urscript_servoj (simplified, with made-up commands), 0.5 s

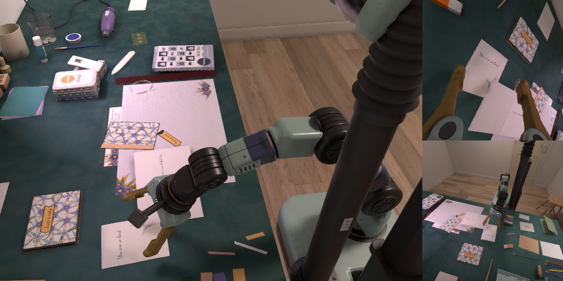R joints -97 29 76 -20 43 -7, 56 460 68, 16 57 -81, 87 30 39, 100. Torso joints 486. Camera -375 371 695, 71 -8 -70, -12 -99 -1
servoj([-1.6910, 0.5066, 1.3282, -0.3489, 0.7419, -0.1236])
rq_move(0)
set_torso([0.486])

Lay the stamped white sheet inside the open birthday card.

servoj([-1.5794, 0.5858, 1.3371, -0.0058, 0.5495, -0.1722])
